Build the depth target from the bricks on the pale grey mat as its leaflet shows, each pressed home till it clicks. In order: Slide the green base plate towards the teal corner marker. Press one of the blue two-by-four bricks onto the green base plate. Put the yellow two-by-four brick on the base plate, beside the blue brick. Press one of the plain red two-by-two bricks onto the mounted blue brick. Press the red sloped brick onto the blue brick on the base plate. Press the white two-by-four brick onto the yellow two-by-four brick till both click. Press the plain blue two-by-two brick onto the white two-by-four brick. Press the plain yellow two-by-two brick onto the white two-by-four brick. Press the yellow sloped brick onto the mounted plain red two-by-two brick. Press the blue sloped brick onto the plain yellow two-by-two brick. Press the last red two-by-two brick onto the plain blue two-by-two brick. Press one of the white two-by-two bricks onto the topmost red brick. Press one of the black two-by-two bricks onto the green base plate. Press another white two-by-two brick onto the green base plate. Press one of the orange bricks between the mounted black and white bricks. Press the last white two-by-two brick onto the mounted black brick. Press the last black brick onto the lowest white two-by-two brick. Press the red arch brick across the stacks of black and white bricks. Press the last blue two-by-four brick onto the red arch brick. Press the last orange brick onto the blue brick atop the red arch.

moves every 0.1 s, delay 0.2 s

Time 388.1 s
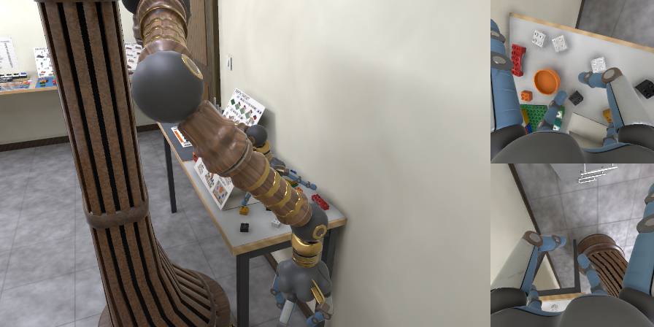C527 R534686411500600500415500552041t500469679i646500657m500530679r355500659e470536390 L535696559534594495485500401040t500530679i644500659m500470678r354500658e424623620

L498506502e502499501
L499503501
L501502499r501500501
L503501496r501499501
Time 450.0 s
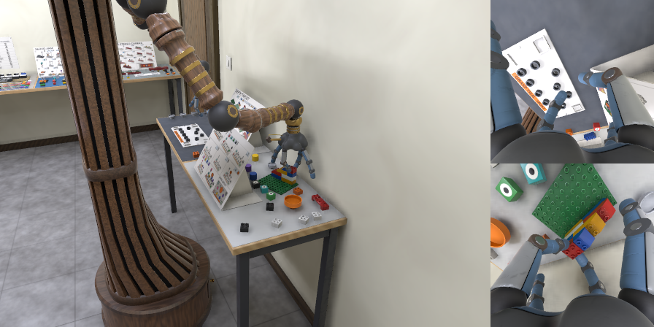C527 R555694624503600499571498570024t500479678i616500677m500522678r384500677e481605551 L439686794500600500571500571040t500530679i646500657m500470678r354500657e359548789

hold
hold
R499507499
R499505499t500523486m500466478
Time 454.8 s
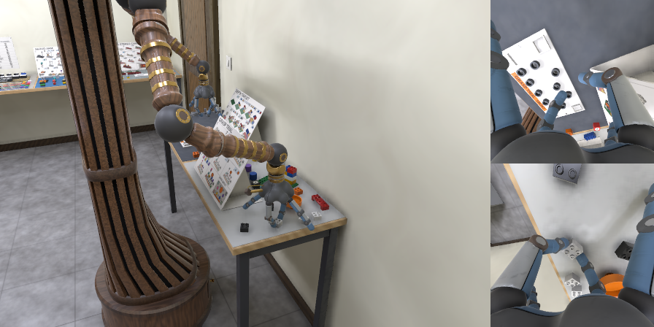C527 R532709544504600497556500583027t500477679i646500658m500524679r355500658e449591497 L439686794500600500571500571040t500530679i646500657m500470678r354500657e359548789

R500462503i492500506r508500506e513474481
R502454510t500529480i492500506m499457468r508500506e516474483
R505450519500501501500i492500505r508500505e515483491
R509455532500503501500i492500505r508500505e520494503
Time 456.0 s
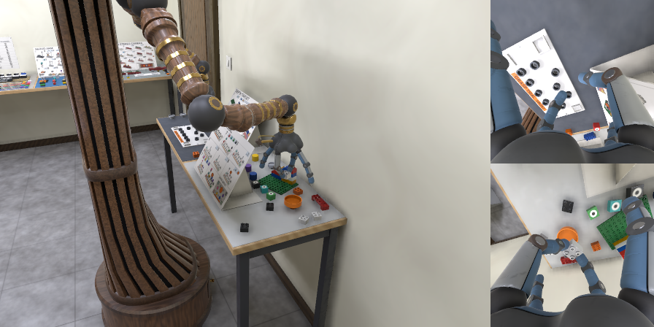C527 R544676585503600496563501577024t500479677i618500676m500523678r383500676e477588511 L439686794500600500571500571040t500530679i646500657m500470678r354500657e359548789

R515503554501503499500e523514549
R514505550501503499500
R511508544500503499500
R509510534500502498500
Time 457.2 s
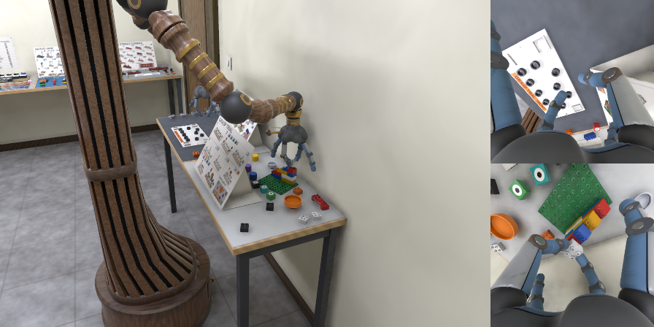C527 R555686625504600496571500571024t500479677i616500677m500523678r384500677e492595544 L439686794500600500571500571040t500530679i646500657m500470678r354500657e359548789

R499500498501499500500
R499502498
R499503498501499500500
R499504499
R500504499
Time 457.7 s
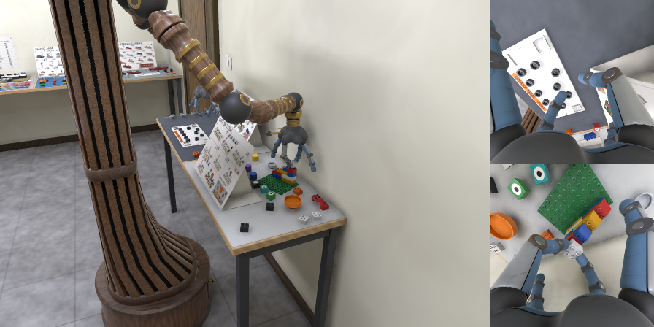C527 R555686624504600497570499572024t500479677i616500677m500523678r384500677e491596544 L439686794500600500571500571040t500530679i646500657m500470678r354500657e359548789

R500503499
hold
R499501499
hold
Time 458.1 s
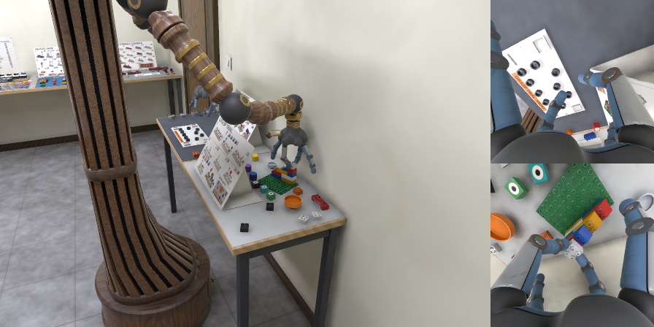C527 R555688625504600497569499572024t500479677i616500677m500523678r384500677e491596544 L439686794500600500571500571040t500530679i646500657m500470678r354500657e359548789

hold
R500501498t500528481m501456467
R500502498
R500505499e504498503
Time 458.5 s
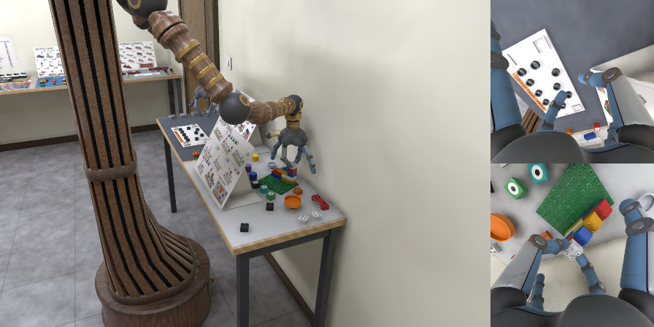C527 R555688625504600497569499572024t500479677i616500677m500523678r384500677e491596544 L439686794500600500571500571040t500530679i646500657m500470678r354500657e359548789

R499507499
R499510499
R499512499
Rt500529481m500457469
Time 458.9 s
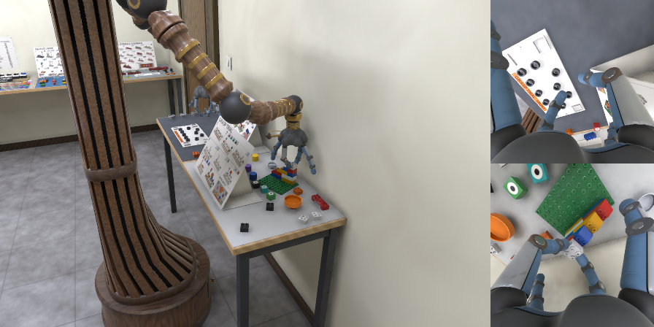C527 R555690625504600497570499572024t500479677i616500677m500523678r384500677e492596544 L439686794500600500571500571040t500530679i646500657m500470678r354500657e359548789

hold
hold
R499507499
R499505499t500522486m500466478
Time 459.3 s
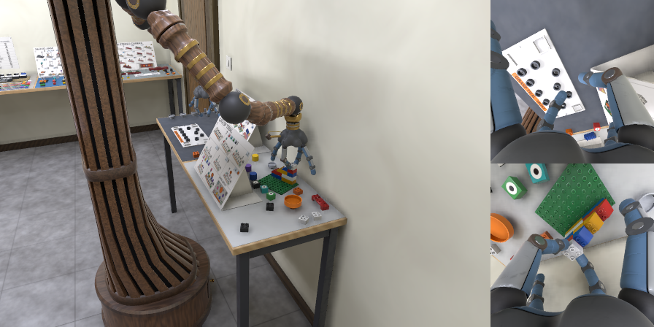C527 R555690625504600497570499572024t500479677i616500677m500523678r384500677e492596545 L439686794500600500571500571040t500530679i646500657m500470678r354500657e359548789

R499503499t500508496m500487494
R499502498t500499500m500500501
R499502498t500499500m500501500
Rt500499500m500502500
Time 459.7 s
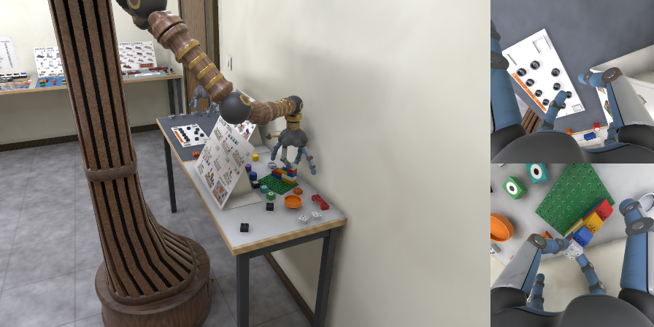C527 R555689625504600497569499572026t500478678i616500677m500524678r384500677e492596544 L439686794500600500571500571040t500530679i646500657m500470678r354500657e359548789

Rt500499499m500502499
R499498499t500497499m500503499
R499490499t500497499
R499483498t500498500i502500499m500502500r498500499
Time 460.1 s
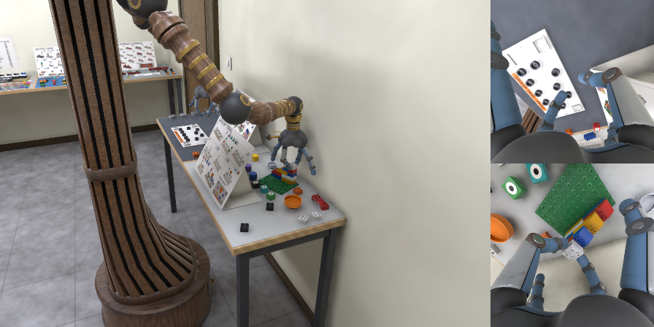C527 R555690625504600497569499572031t500476677i616500677m500527678r384500677e492596544 L439686794500600500571500571040t500530679i646500657m500470678r354500657e359548789

R495479492501495501500t500497501i515500492r485500492
R489480486502489503500t500497502i517500491m500502501r480500489
R480490475503481505500i517500490r478500486e494492472
R475501466504475507500t500498501i515500490r484500489e491490466
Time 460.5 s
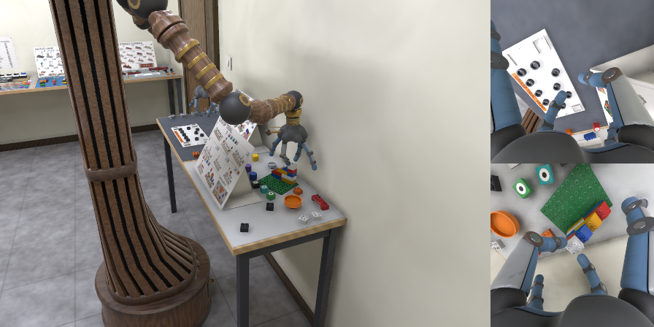C527 R553682622503600499563499577037t500472678i627500671m500528678r373500671e491594538 L439686794500600500571500571040t500530679i646500657m500470678r354500657e359548789

R477506460504472508500i513500490r489500491e493488467
R482508458503471509500i510500492r493500494
R490508456502471509500i506500495
R496509455501471509500r495500496
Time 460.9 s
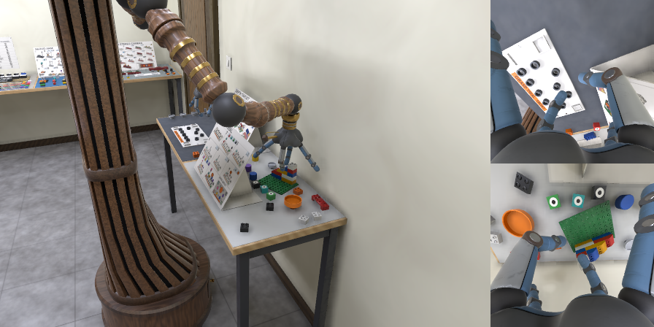C527 R543683606492600503527499596040t500470679i643500660m500530679r358500661e487590523 L439685794500600500571500571040t500530679i646500657m500470678r354500657e359548789

R498510455499471510500
R496510459498471509500
R488510475498474508500r499500499
R480510492498477508500
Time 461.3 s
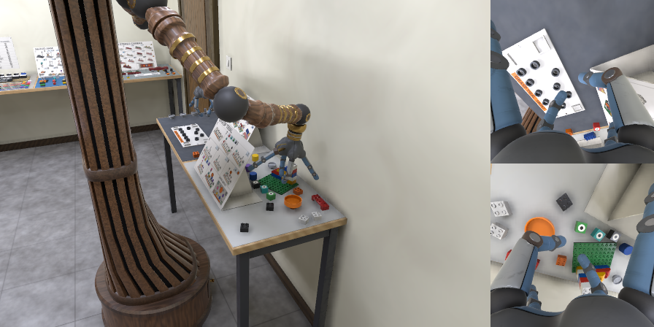C527 R541688587478598496481500598040t500470679i646500658m500530679r354500658e490582517 L439686794500600500571500571040t500530679i646500657m500470678r354500657e359548789

R479509500497481507500
R483507501497485505500
R488505501498490503500
R492503500499494502500e507497507
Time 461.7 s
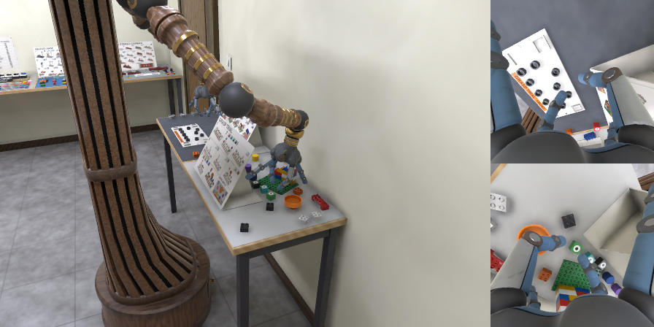C527 R532692585471594484451500587040t500470679i646500658m500530679r354500657e494581521 L439686794500600500571500571040t500530679i646500657m500470678r354500657e359548789

R496501499499497501500
hold
hold
hold
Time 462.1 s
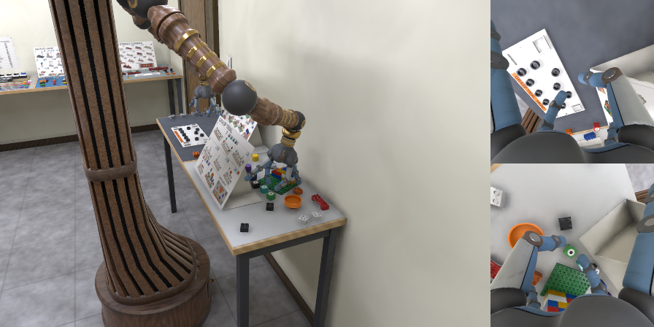C527 R531693585471594482448500585040t500470679i646500658m500530679r354500657e495580522 L439686794500600500571500571040t500530679i646500657m500470678r354500657e359548789

R499507499
R498514499
R498514499
R499510499
R499507500
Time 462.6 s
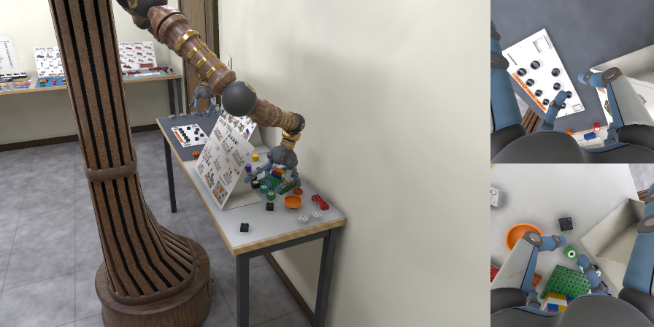C527 R530697585470594482448500585040t500470679i646500658m500530679r354500657e495582524 L439686794500600500571500571040t500530679i646500657m500470678r354500657e359548789

R499504499
R497502496
R495501494
R492500490
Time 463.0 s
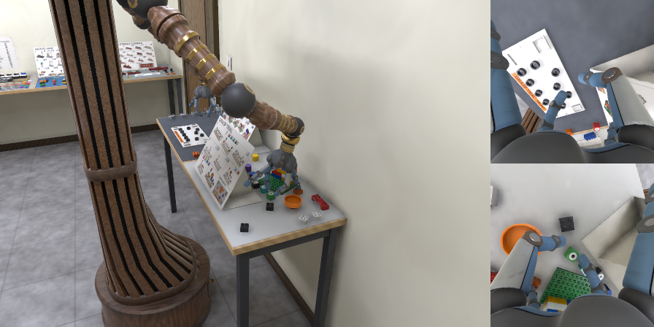C527 R530699585471594482448500585040t500470679i646500658m500530679r353500657e494583524 L439686794500600500571500571040t500530679i646500657m500470678r354500657e359548789

R490500486
R487500484r502499502
R485500482
R486500483
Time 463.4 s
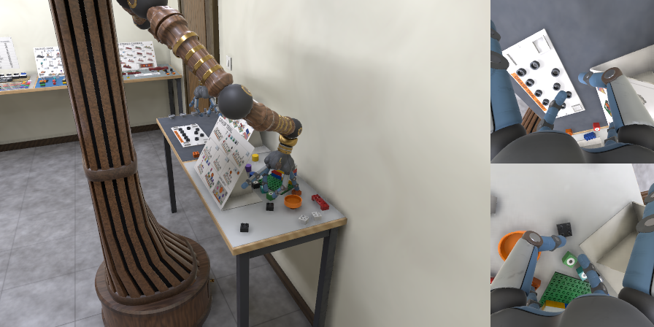C527 R527699580472594482448500585040t500470679i646500658m500530679r352500656e490583519 L439686794500600500571500571040t500530679i646500657m500470678r354500657e359548789

R488500486r503500502
R491500490r503500502
R494501493
R497501496
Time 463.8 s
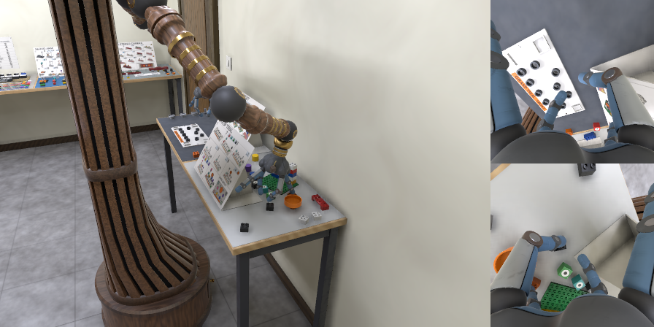C527 R521699574472594482448500585040t500470679i646500658m500530679r353500657e486582513 L439685794500600500571500571040t500530679i646500657m500470678r354500657e359548789

hold
Rr502500502
hold
R499499498t500498500m500502500
R499492499r504500504
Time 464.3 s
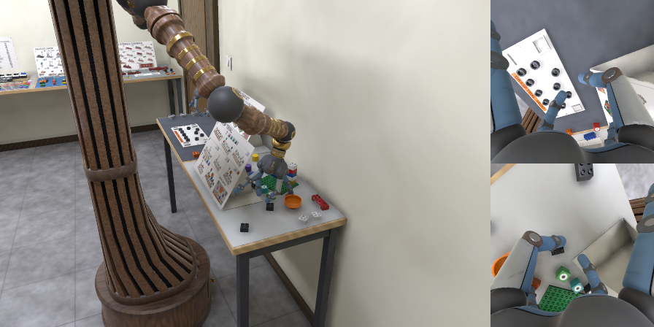C527 R520699573472594482448500585040t500470679i646500658m500530679r352500656e485582512 L439686794500600500571500571040t500530679i646500657m500470678r354500657e359548789

R500485502500498501500r505500504
R501487513500491500500r501500501
R501493524500483500500r499500499
R500498532500478500500r497500498e528496529
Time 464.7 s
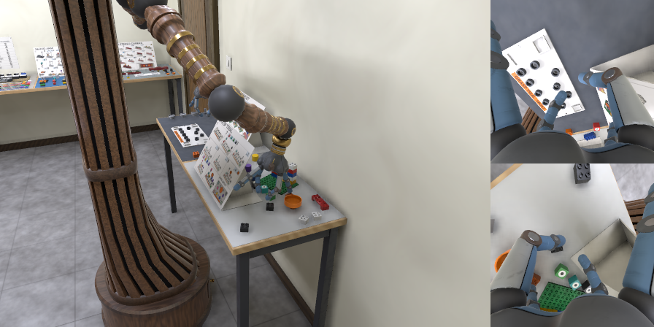C527 R520695575472594481443500582044t500468679i646500658m500531679r357500660e488580512 L439685794500600500571500571040t500530679i646500657m500470678r354500657e359548789

R500502533499478500500
R500503528500481500500
R499502522500484500500
R499501514500489500500
